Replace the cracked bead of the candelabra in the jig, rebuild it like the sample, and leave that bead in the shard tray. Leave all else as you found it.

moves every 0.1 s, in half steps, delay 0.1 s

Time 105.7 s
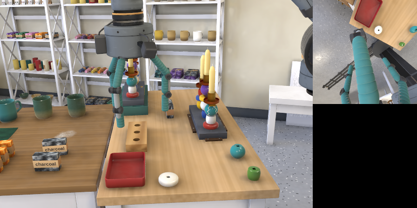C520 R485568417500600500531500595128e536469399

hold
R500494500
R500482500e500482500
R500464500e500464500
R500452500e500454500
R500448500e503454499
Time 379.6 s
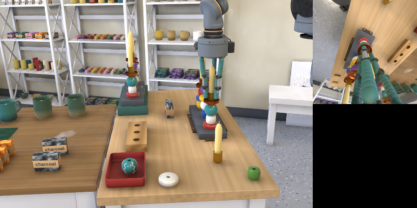C520 R545591518500600500466500406026e563467491

R500498500500460500500
R501498501500428500500
R501500501500404500500
R500502500500394500500
R500500500500392500500
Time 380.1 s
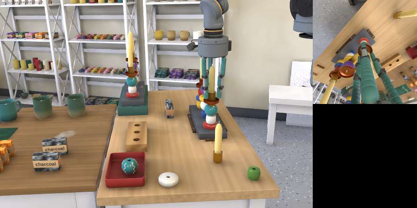C520 R546591518500600500514500401036e563466493

R500500500500390500500
R500500500500390500500
R500500500497392500500
R500500500497390500500
R500500500500390500500
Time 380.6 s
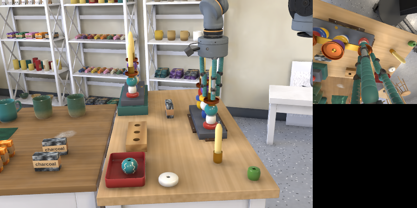C520 R545591518500600501591500459036e563465495

R500500500500390500500
R500500500500392500500
R500500500499392501500
R500500500497392500500
R501500501499390499500
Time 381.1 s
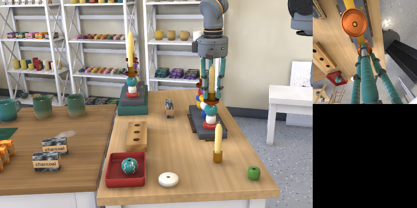C520 R545591518500600501583500556036e562464498

R500500500500390500500
R500500500499390501500
R500500500499392501500
R500500500500392500500
R500500500500390500500
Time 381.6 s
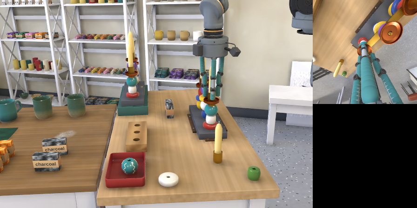C520 R545591518500600500496500600036e563463500

R500500500499390499500
R500500500499392499500
R500500500500392500500
R500500500499390501500
R500500500499394501486
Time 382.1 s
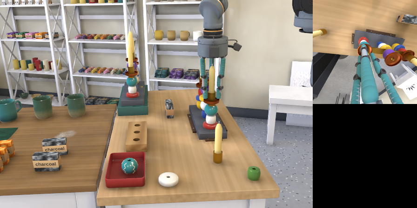C520 R545591518500600501413500550036e564463502

R500500500500418500500
R500500500500452500500
R500500500500516500500
R501500501500574500500
R501500501500604500500
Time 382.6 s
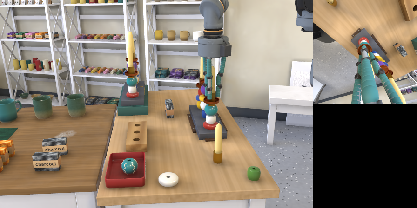C520 R545591518500600500400500493027e565463503

R501500501500610500493e492500488
R501500501500610500504
R500500500501608499500
R501500501500606500500
R501500501500608500500
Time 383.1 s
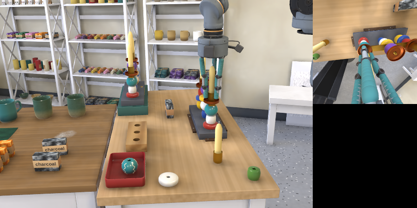C520 R545591518500600500444500583027e563463500

R501500501500608500500
R501500501501608499500
R501500501500608500500
R501500501500608500500
R501500501500608500500
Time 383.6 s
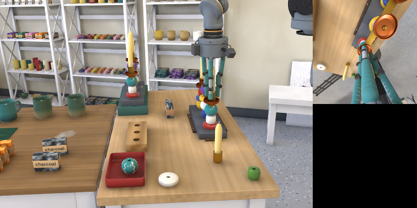C520 R545591518500600500539500592027e563464499

R501500501501608499500
R501500501501608499500
R501500501500608500500
R501500501500608500500
R501500501500608500500
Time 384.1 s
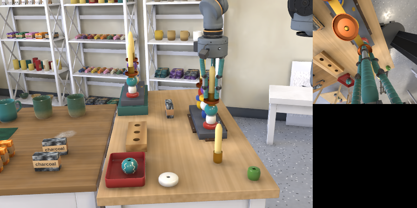C520 R545591518500600500597500526027e563465497

R500500500501608499500
R500500500501608499500
R500500500501608499500
R501500501501608501500
R501500501501608501500
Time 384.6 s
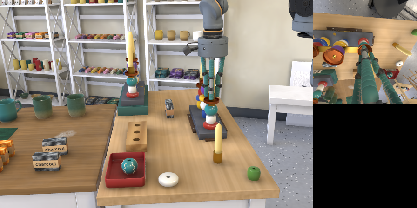C520 R545591518500600500574500433027e563466494

R500500500500608500500
R500500500500608497500
R500500500501602499500
R500500500500564500500
R501500501500524500500
